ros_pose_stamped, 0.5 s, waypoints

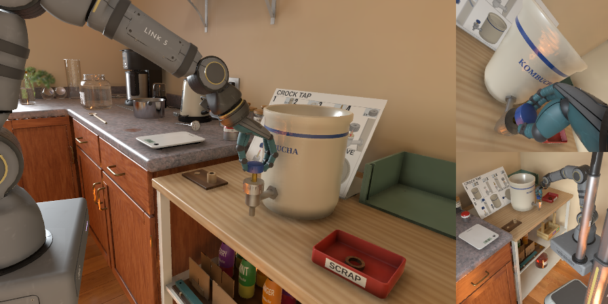R 530 16 997, 1 -1 -100, 99 -13 1, 29, tips 11 18 104, 20 60 105, 6 59 105. Base. Camera 257 -519 1203, 35 89 -28, 93 -35 3
pose: {position: {x: 0.5297, y: 0.0163, z: 0.9969}, orientation: {x: 0.751, y: 0.660, z: 0.002, w: 0.006}}
gripper: {position: 0.0289}
thumb: {thumb_x: 0.0115, thumb_y: 0.0183, thumb_z: 0.1039}
index: {index_x: 0.0198, index_y: 0.0602, index_z: 0.1052}
middle: {middle_x: 0.0060, middle_y: 0.0594, middle_z: 0.1054}
base: {forward: 0.0000, left: 0.0000, turn_left: 0.000}

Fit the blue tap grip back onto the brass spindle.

pose: {position: {x: 0.5290, y: 0.0161, z: 0.9801}, orientation: {x: 0.751, y: 0.660, z: 0.002, w: 0.006}}
gripper: {position: 0.0140}
thumb: {thumb_x: 0.0168, thumb_y: 0.0561, thumb_z: 0.0872}
index: {index_x: 0.0179, index_y: 0.0393, index_z: 0.0980}
middle: {middle_x: 0.0046, middle_y: 0.0392, middle_z: 0.0970}
base: {forward: -0.0001, left: 0.0001, turn_left: 0.000}
